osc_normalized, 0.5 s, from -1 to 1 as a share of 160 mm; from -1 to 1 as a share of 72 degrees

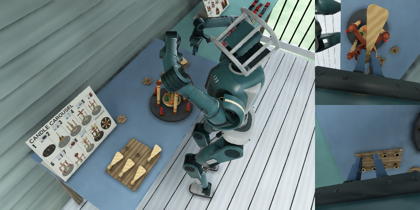R 297 -382 183, 0 0 -100, 15 99 0, 28. L 362 -10 335, -2 -5 -100, 97 -25 0, 11. Base. Camera 120 934 1249, 20 -59 -78, -95 -32 0

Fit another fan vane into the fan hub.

[0.000, 0.000, 0.000, 0.000, 0.000, 0.000, 0.49, -0.012, -0.021, -0.055, 0.003, -0.006, 0.008, 1.00, 0.000, 0.000, 0.000]
